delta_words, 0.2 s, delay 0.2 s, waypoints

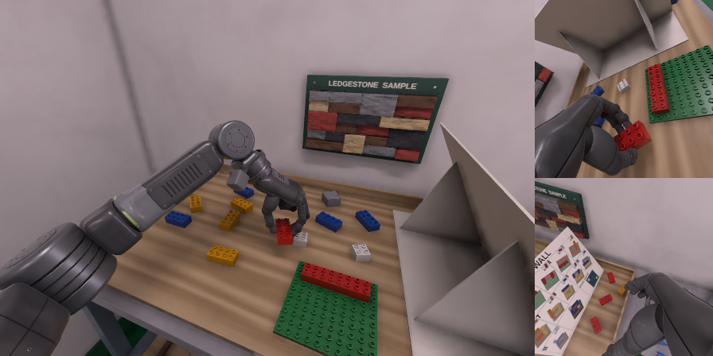R 594 32 161, -46 89 0, 39 21 90, 96, tips 15 -12 123, 21 106 124, 4 106 125, -13 107 122, -28 104 102. L 35 340 394, -1 100 0, -100 -1 -3, 27, tips 15 -23 124, 24 -65 125, 7 -65 125, -10 -40 60, -21 -40 54. Base. Camera 428, 0 48 88, 100 1 0

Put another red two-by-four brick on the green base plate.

R right 0t500500500i500500500r500500500 L right 23 down 6 near 88 cw 19 close 14t502484496i499508498m500507497r500499497l500499498 B500500500
